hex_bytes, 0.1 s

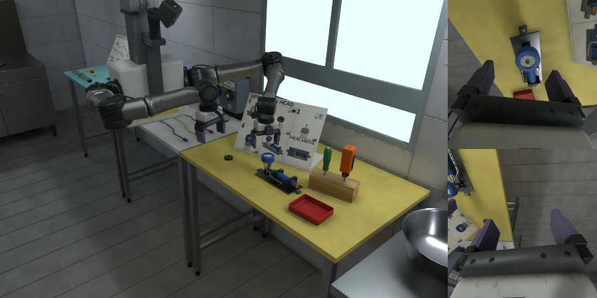R -54 593 1270, 7 100 0, -69 5 -73, 94. L 172 720 1451, 0 100 0, 97 0 25, 94. Base. Camera 884, 0 46 89, 100 1 0

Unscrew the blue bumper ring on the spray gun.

8008008008008008000008008008008008008000007E98BA7C4
